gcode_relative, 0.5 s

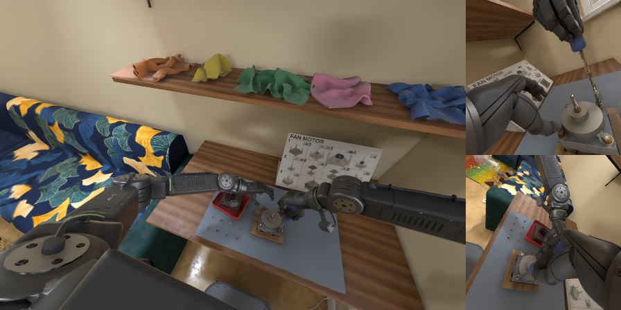R 399 -74 246, -12 -4 -99, 35 93 -8, 19, tips 13 22 104, 20 51 105, 6 56 105, -9 36 47, -18 35 43. L 477 6 152, -2 -52 -85, -52 73 -43, 49, tips 13 -8 104, 20 -70 106, 5 -70 105, -8 -34 55, -18 -33 50. Base. Camera 131 26 753, 66 23 -71, 33 -94 0

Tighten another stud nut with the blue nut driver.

T1 G91 G1 X-0.5 Y-3.4 Z0.0 A0.2 B0.4 C52.0 S4.0
T1 M100 (index) -0.4 1.1 -0.2
T1 M100 (middle) -0.7 -1.0 -1.0
T2 G91 G1 X0.0 Y0.0 Z0.0 A0.0 B0.0 C0.0 S49.6
